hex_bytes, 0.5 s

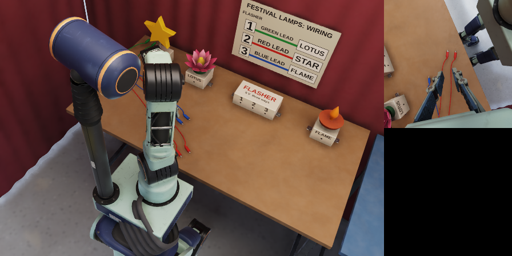R -1 1106 938, 26 96 -6, -61 11 -79, 28. Base. Camera 1273, 5 78 62, 100 -7 0

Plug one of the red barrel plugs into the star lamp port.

8F27DEC236E19D6BAFCCD800800800
